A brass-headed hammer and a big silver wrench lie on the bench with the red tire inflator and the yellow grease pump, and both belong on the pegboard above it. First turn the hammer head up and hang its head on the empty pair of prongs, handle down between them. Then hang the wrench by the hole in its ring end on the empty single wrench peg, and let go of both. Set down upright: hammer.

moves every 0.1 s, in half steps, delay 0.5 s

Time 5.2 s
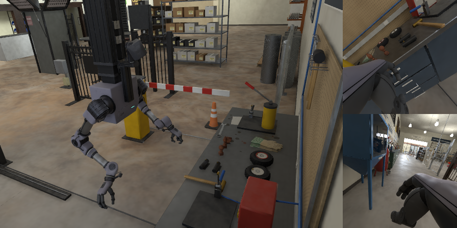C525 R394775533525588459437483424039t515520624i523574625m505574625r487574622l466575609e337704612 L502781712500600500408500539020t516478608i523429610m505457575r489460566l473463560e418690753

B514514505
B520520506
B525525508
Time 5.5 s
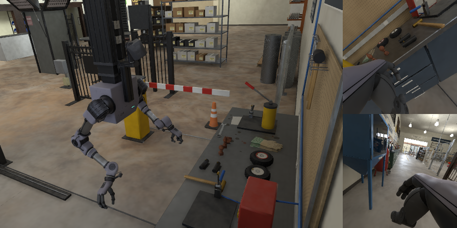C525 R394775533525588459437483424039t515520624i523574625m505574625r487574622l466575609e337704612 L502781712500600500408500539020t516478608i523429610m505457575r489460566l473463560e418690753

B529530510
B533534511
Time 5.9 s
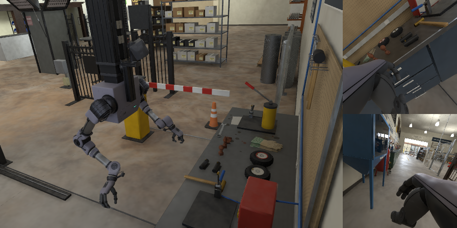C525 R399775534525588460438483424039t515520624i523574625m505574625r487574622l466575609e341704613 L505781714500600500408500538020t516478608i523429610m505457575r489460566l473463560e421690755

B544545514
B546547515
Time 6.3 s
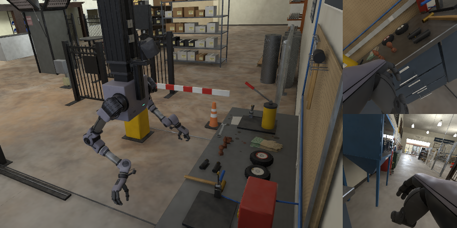C525 R418775540526588460440483422039t515520624i523574625m505574625r487574622l466575609e358704617 L519781723500600500407500536020t516478608i523429610m505457575r489460566l473463560e434690761

B550552516
B551553517
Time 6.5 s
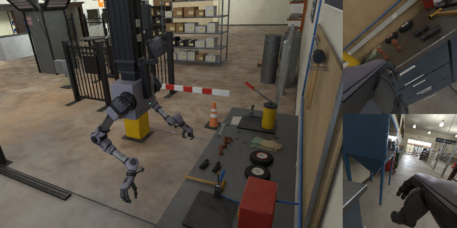C525 R432775544527588461442483421039t515520624i523574625m505574625r487574622l466575609e371704620 L530781729500600500406500534020t516478608i523429610m505457575r489460566l473463560e444690766

B551552517
B549551516
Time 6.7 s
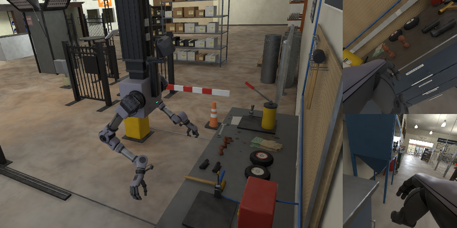C525 R447775550528588461443483419039t515520624i523574625m505574625r487574622l466575609e384704624 L541781736500600500405500532020t516478608i523429610m505457575r489460566l473463560e454690771

B548549516
B546547515
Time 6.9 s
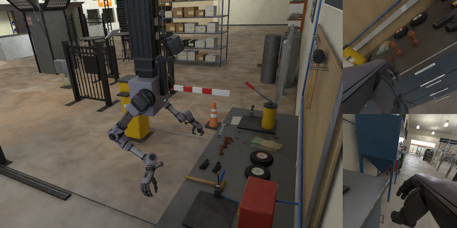C525 R464775556529588462445483418039t515520624i523574625m505574625r487574622l466575609e399704629 L553781745500600500404500530020t516478608i523429610m505457575r489460566l473463560e465690777

B544545514
B541542513
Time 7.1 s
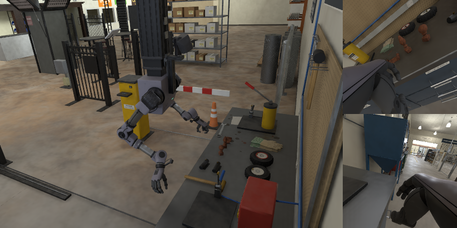C525 R481775563530588463447483417039t515520624i523574625m505574625r487574622l466575609e414704634 L565781754500600500404500527020t516478608i523429610m505457575r489460566l473463560e477690784

B538539513
B535535512
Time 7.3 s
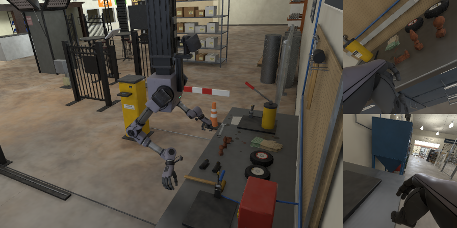C525 R498775570531588464449483415039t515520624i523574625m505574625r487574622l466575609e429704640 L577781763500600500403500525020t516478608i523429610m505457575r489460566l473463560e488690791

B530530510
B526526508
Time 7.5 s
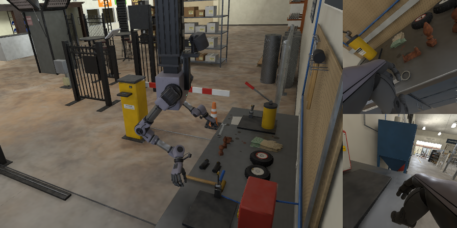C525 R513775577532588464451483414039t515520624i523574625m505574625r487574622l466575609e443704645 L588781772500600500403500523020t516478608i523429610m505457575r489460566l473463560e498690798

B521521506
B516516505
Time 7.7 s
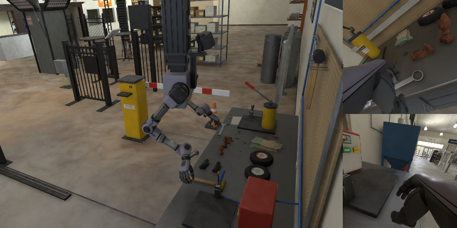C525 R526775584532588465453483413039t515520624i523574625m505574625r487574622l466575609e454704650 L597781780500600500402500521020t516478608i523429610m505457575r489460566l473463560e507690804

B510511504
B505505502
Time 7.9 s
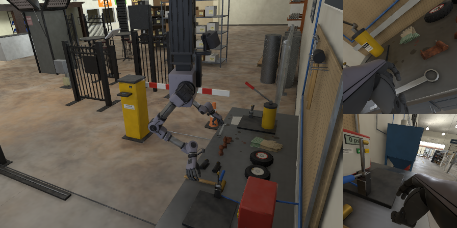C525 R538775590533588466455483413039t515520624i523574625m505574625r487574622l466575609e465704655 L605781787500600500402500519020t516478608i523429610m505457575r489460566l473463560e514690809

hold
hold
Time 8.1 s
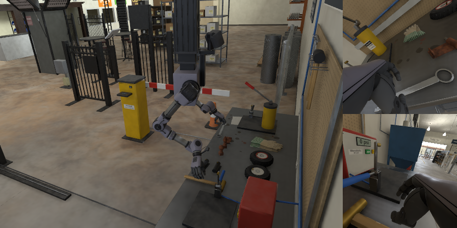C525 R546775594534588466456483412039t515520624i523574625m505574625r487574622l466575609e472704658 L611781792500600500402500518020t516478608i523429610m505457575r489460566l473463560e520690814

hold
hold
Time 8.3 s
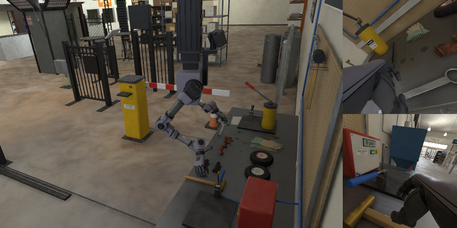C525 R551775597534588466456483412039t515520624i523574625m505574625r487574622l466575609e477704660 L615781796500600500401500517020t516478608i523429610m505457575r489460566l473463560e523690816

hold
R504508498 L500510500
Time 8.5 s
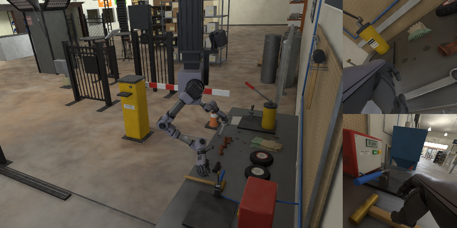C525 R553775598534588466457483411039t515520624i523574625m505574625r487574622l466575609e479704661 L616781797500600500401500516020t516478608i523429610m505457575r489460566l473463560e524690817

R510518496 L502522502
R518532492 L504540500
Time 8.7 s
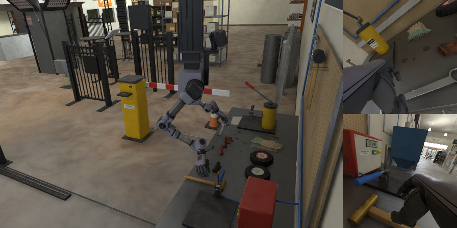C525 R553775597534588466457483412039t515520624i523574625m505574625r487574622l466575609e478704661 L615781797500600500401500517020t516478608i523429610m505457575r489460566l473463560e524690817

R522546490500502500500 L504554500
R524550488 L502558500
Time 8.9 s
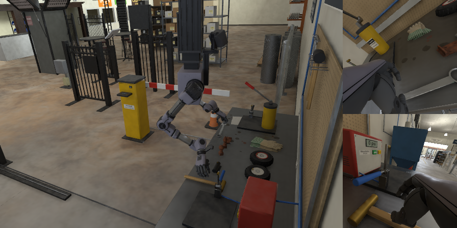C525 R553775598534588466457483411039t515520624i523574625m505574625r487574622l466575609e478704661 L615781797500600500401500517020t516478608i523429610m505457575r489460566l473463560e524690817

R524548490500502500500 L502552502
R520542494 L502542502
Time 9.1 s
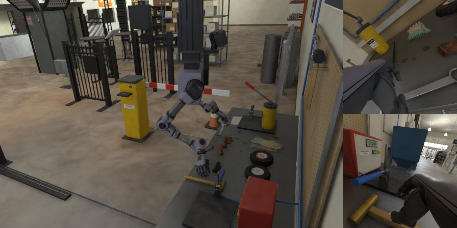C525 R553776598534588466457483411039t515520624i523574625m505574625r487574622l466575609e479705661 L615781797500600500401500517020t516478608i523429610m505457575r489460566l473463560e524691816

R514532494 L502530500
R506518496 L500516500
